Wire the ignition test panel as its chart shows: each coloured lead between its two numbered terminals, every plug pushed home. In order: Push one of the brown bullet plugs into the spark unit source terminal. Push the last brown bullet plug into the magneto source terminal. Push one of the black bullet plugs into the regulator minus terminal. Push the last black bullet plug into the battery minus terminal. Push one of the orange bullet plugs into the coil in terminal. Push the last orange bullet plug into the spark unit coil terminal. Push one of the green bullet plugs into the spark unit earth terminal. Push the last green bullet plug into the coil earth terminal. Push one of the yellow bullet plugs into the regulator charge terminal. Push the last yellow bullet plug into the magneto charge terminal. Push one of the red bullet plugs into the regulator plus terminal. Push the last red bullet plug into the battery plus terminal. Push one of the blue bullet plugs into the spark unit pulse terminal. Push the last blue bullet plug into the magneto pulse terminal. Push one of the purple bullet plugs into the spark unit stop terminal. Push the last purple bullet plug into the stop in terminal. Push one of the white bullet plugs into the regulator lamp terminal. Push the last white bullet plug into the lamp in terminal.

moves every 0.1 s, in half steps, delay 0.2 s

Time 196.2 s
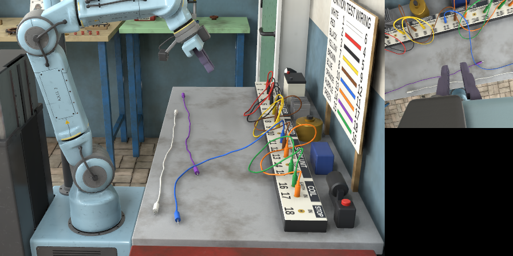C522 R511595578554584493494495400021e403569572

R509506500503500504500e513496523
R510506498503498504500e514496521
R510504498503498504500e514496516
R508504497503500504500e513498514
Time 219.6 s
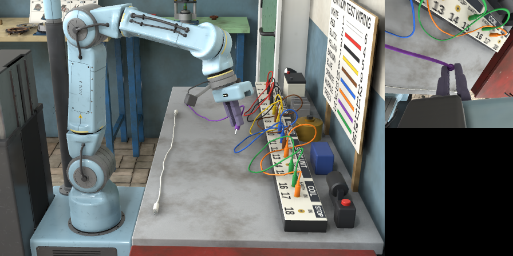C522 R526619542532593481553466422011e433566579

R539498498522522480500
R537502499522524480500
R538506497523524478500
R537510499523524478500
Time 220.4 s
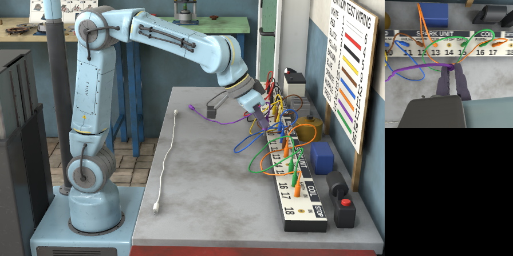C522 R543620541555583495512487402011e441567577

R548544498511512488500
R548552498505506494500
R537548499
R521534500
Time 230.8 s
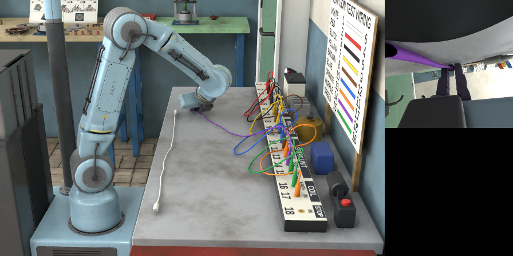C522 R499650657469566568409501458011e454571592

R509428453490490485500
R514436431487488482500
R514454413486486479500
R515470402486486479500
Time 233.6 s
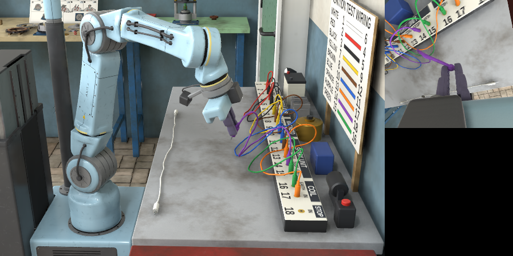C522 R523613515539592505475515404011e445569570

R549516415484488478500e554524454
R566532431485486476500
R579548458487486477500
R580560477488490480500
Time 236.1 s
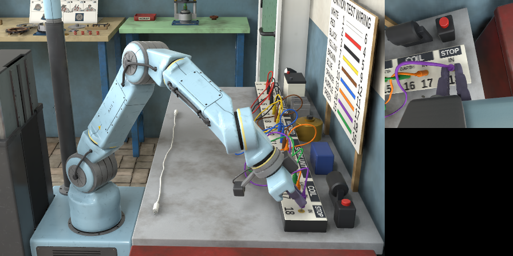C522 R556640487566575497497500400011e472583550

hold
R499508502
R499514502
R499520502
R499526502
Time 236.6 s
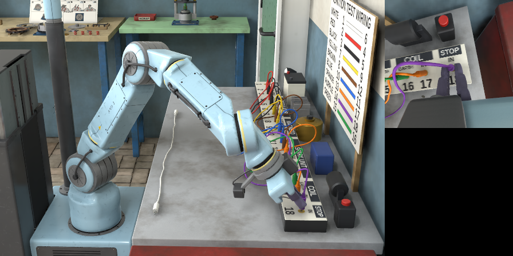C522 R556641487566575497496499400011e472583550

R499526502
R499522502
hold
hold
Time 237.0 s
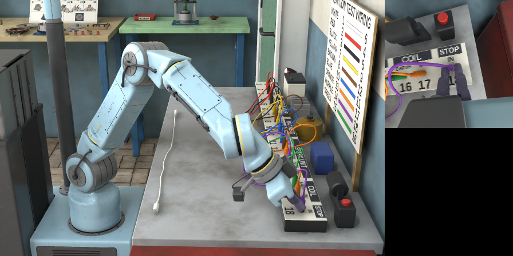C522 R556642487567574497497499400011e472583549

R499510502
R499504502
R499502502
R499498502
hold
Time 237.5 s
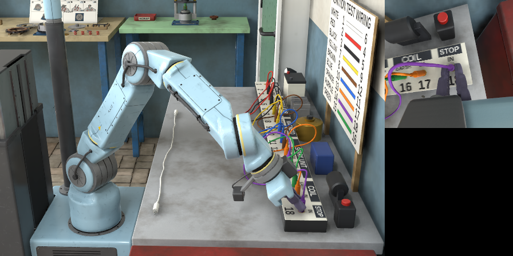C522 R556642487566575497497500400011e472583549

hold
R499498502500500500510
hold
hold
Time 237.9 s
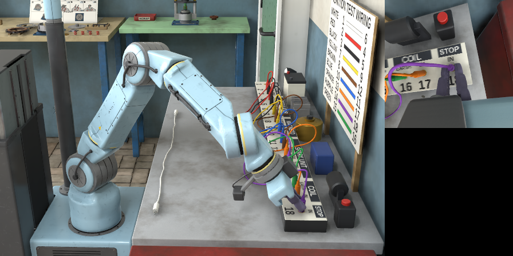C522 R556642487565576498496500400011e472583549

hold
R499500502
R497500505
R490496506
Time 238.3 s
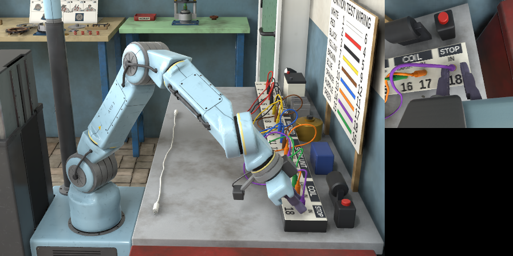C522 R556642487566575498496500400021e472583549

R482492504
R470478502
R456456502
R444438504504504505500
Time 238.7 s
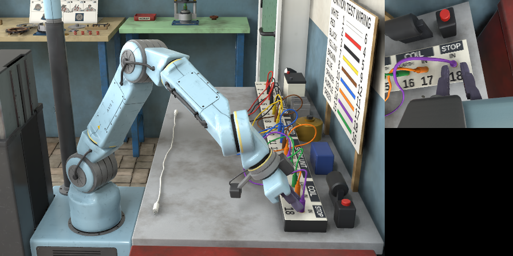C522 R554641488566576498496500400021e470582550

R438426506511510510500
R436426518517516516500
R436434541521520520500
R443454565523520521500
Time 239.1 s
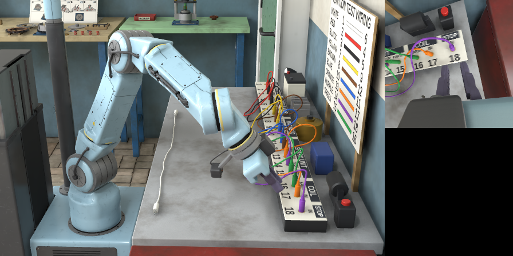C522 R542629489563578498493503400021e462577555

R453478586523522521500
R460496597523522521500
R467506602523520521500
R468510603523520521500
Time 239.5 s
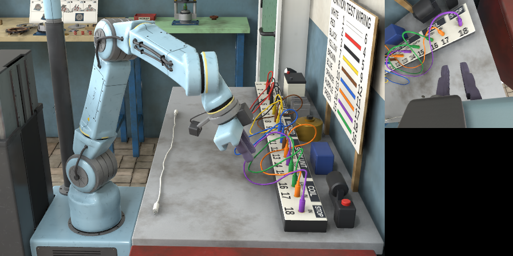C522 R529618502551586502475517405021e452571564

R471510602523522521500
R470510604523522521500
R470512604523520521500
R469512606523520521500
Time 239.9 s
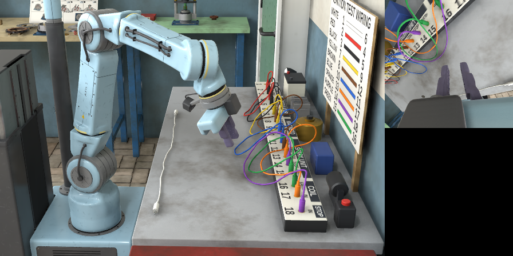C522 R522620524538592510457527414021e441568573

R470512604523522521500
R470512604525522522500
R470512604525520522500
R469512606523522521500
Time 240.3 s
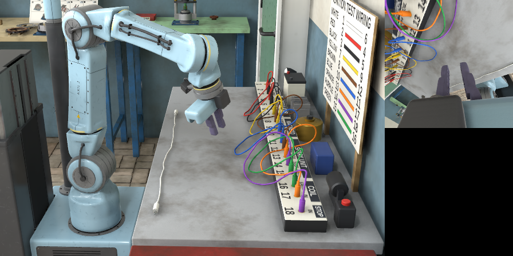C522 R515622546526594520439533428021e431566577

R470512604523522521500
R471512602523520521500
R471512602523520521500
R467512605524522519500
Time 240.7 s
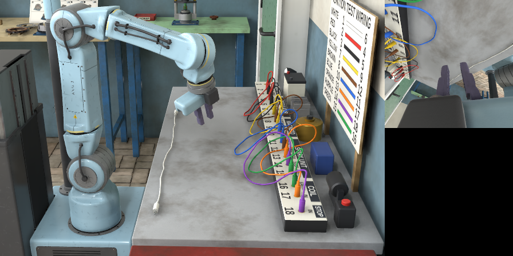C522 R508625569516593533423533445021e424566579

R467512605526522520500
R467512605525522522500
R471512602523522521500
R468512603524522519500
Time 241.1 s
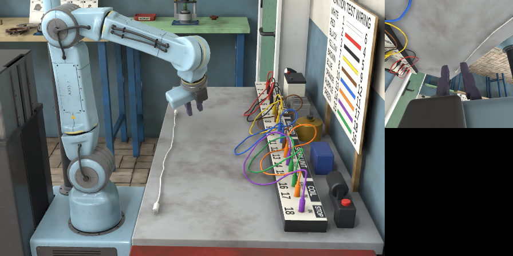C522 R501627591508588547411528464021e417566581

R468512603524520519500
R468514603523520521500
R467516605525522522500e490502497
R468524594524522519500
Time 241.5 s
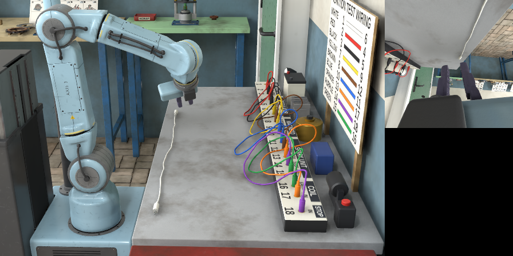C522 R494630613504580560403518483021e413567582

R474536579520518517500
R483540554516514513500
R492538528510508507500
R498526508505504503500
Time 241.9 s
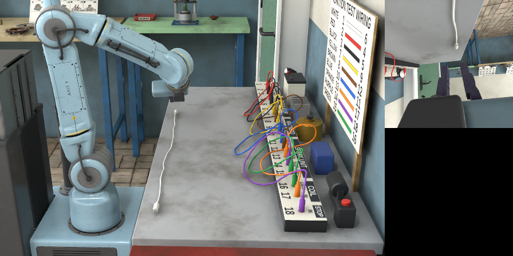C522 R487635633503570571400504500021e412567582

R501514503
hold
R500502500
hold
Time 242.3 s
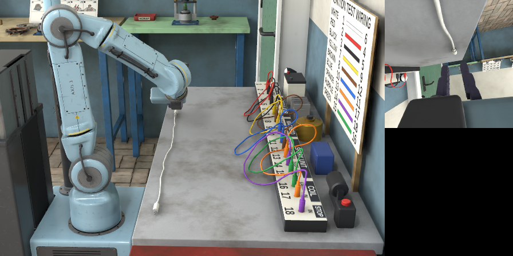C522 R486641637504567575400501504021e415567582

hold
R499508515
R497516532500498500500
R497522544
R497526544
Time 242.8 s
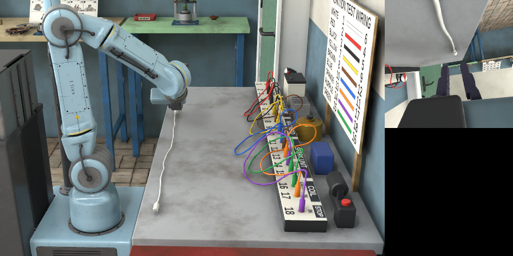C522 R486642638504567575400501504021e416567583

R498528530
R498528517500498500500
R499520506
R501514503
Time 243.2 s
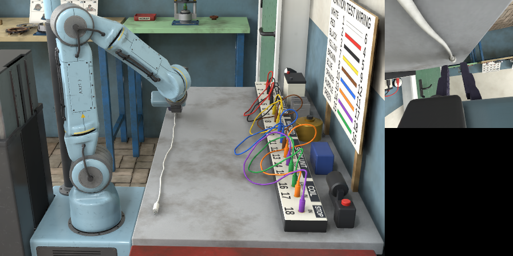C522 R485648647503567574400501503021e422566584

R499508502
hold
hold
R502506501
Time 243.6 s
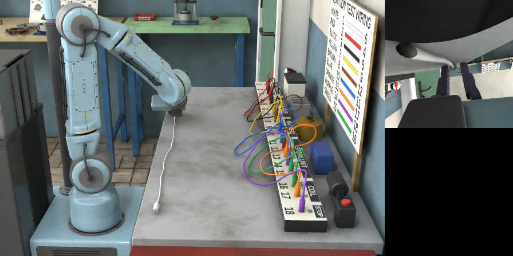C522 R485651648502566575400501503021e425566584

hold
hold
R499506502498500499479
hold
hold
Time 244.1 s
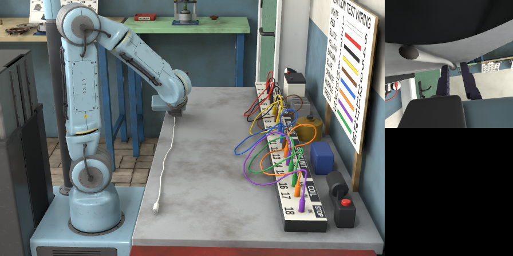C522 R485651648502566575400500502021e425566584

hold
hold
hold
R504502500
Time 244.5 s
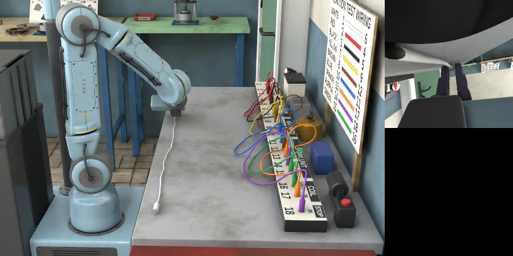C522 R485651648501566575400500502011e425566584

R506490501
R506474501499500497500
R507458499493492492500
R513452498486484488500
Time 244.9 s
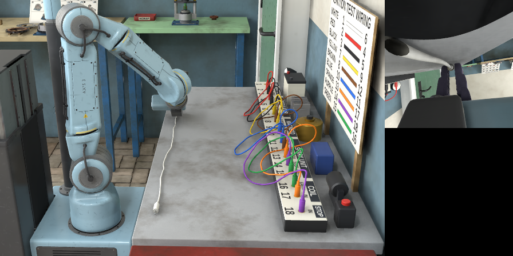C522 R486650648502567574400500502011e425566584

R520450497482480484500
R524452497481478481500
R529456497479478480500
R533462497478478482500
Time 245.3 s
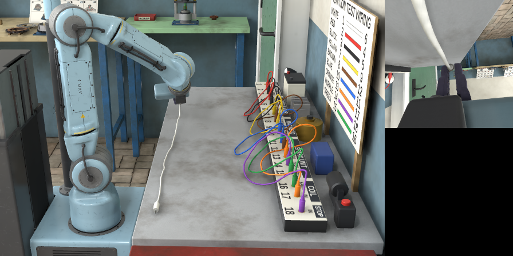C522 R488640647501573568401509492011e420566584

R539466495478478482500
R544470494479476480500
R544474494479476480500
R546476495479476480500
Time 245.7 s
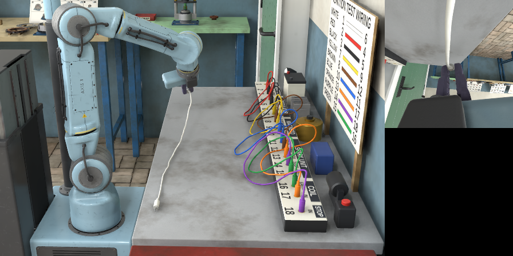C522 R495631646502583556406520473011e423566584

R546478495479478480500
R547478493479478480500
R547480493479478480500
R547482493478478482500
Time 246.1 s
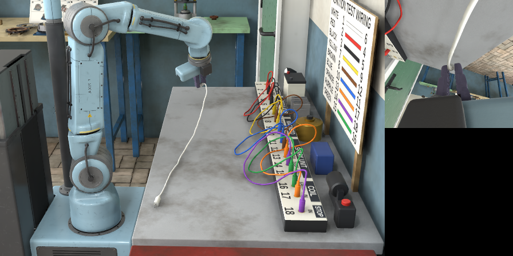C522 R505626645506590542417528452011e431566586

R548480494479476480500
R548480494479476480500
R547482493479478480500
R547484493479478480500
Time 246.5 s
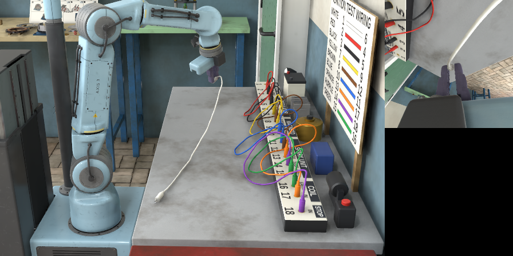C522 R516621643514595529432530434011e439567587

R547484493479476480500
R548486494479478480500
R551492493479478480500
R551496493477476479500
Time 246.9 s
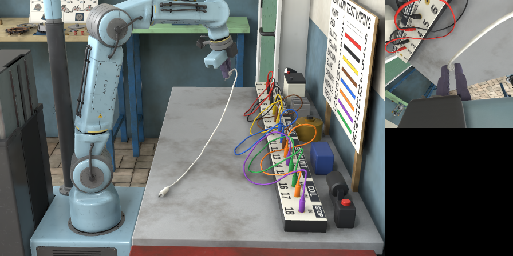C522 R526617642524596517450527418011e445568589

R548502494479478480500
R550506495479478480500
R550514495479476480500
R547520497479476480500
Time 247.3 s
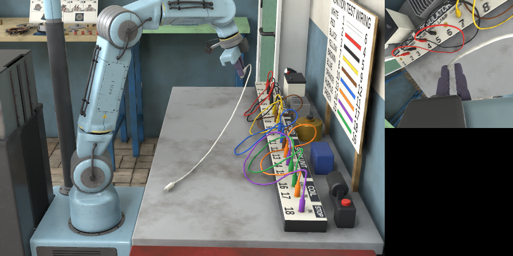C522 R537616641537593507469519407011e451570591

R542526497479478480500
R541532499479478480500
R548542498485484485500
R553554498493492492500
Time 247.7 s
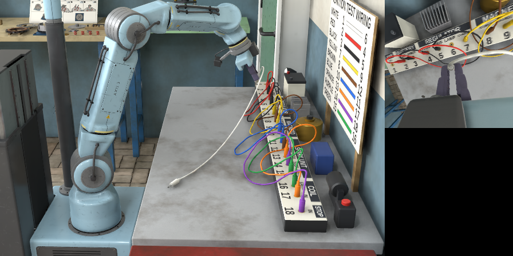C522 R548621640549587500488507401011e456571593

R544552498
R528540499
R514528499500500500500
R505516498
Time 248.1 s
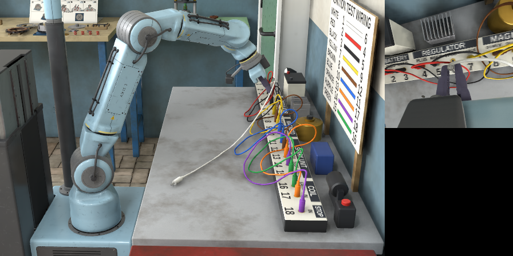C522 R558631640556583498496500400011e464574595

R501508498
R500504500
hold
hold
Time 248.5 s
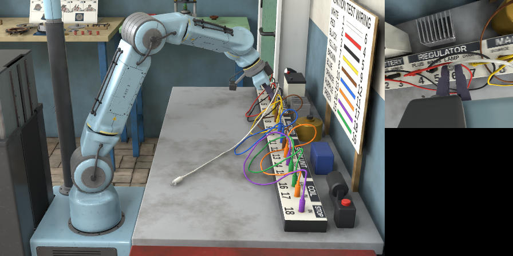C522 R561636639556583498496500400011e466575595

R500500500
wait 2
R500508500
R500514500
R500516500
R500512500
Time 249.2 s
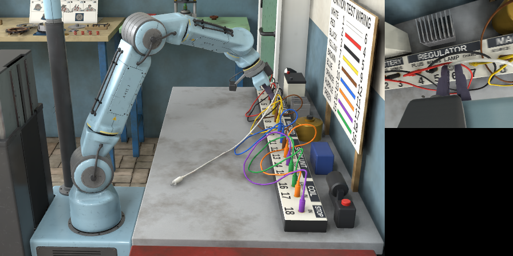C522 R560636639556583498496500400011e466576596

R500512500
R500512500
R500512500
R500516500
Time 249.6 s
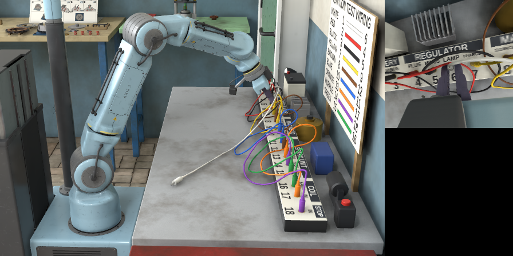C522 R561639639556583498496500400011e467576596

R497514501
hold
hold
hold
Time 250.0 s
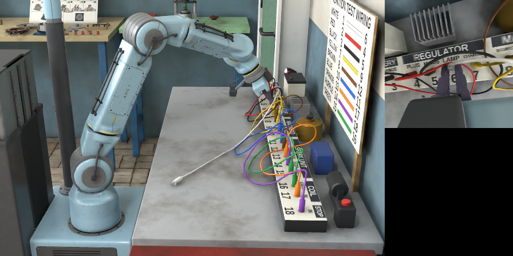C522 R561640639557582498496500400011e467576596

R498512499
R498514499
R500514500
R500512500
hold
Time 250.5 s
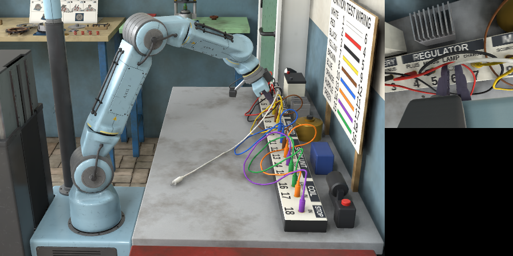C522 R561641639557582498496500400011e467576596

hold
R500514500
R500518500
R500524500
R500528500
R500530500
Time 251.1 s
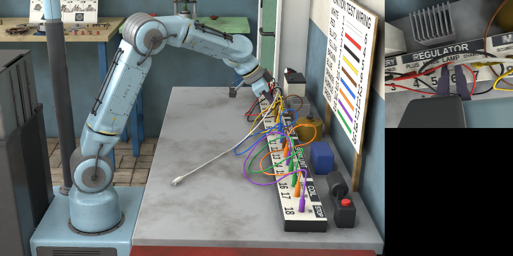C522 R561641639557582498497500400011e467576596

R502530501
R503526499
R503526499
hold
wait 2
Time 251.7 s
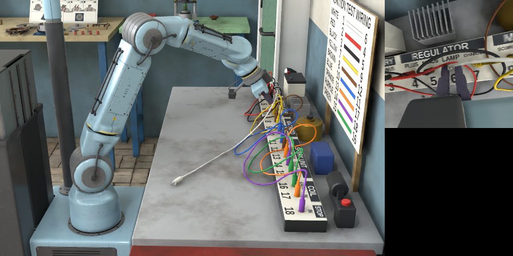C522 R560642639558581498497500400011e466576596

R500528500
hold
R500522500
R500522500
hold
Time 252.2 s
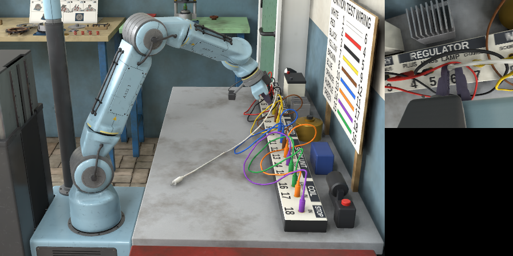C522 R560643639558582498497500400011e467576596

hold
R501514498
R500506500
R500502500
R500500500
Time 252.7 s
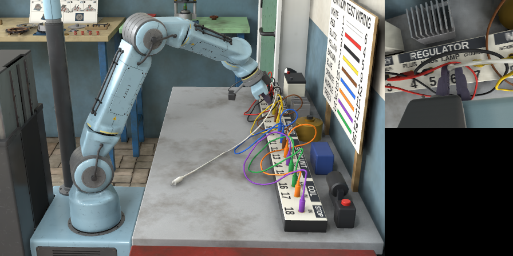C522 R560643639558582498497500400011e466576596

hold
hold
R500498500500500500510
hold
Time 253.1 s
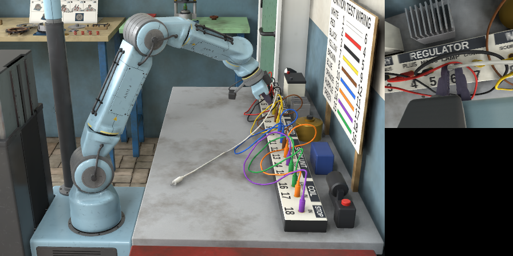C522 R560643639556583498496500400011e467576596

hold
hold
R500502500
R496502503
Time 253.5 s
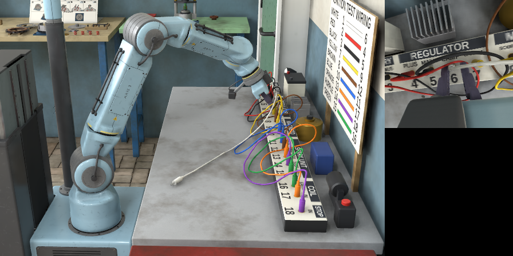C522 R560642639556583498496500400021e467576596

R491498504
R482490504
R469476504
R455458504
R449444502497496505500
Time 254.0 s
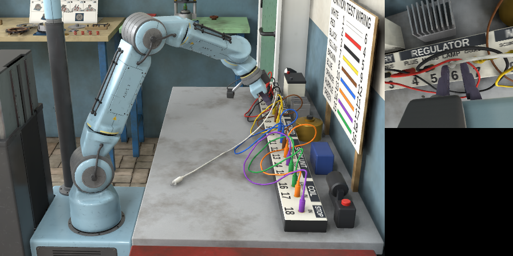C522 R558642640556583498496500400021e465575596

R445436501492490511500
R444436495486484518500
R442440485483482523500
R445452471482480525500
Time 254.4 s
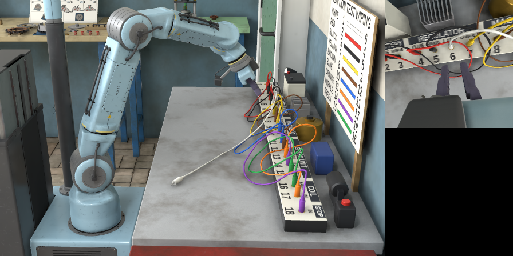C522 R547630640553585498500497400021e456571594

R443464459482478525500
R445478446482478525500
R449492437481480524500
R452498432481480524500
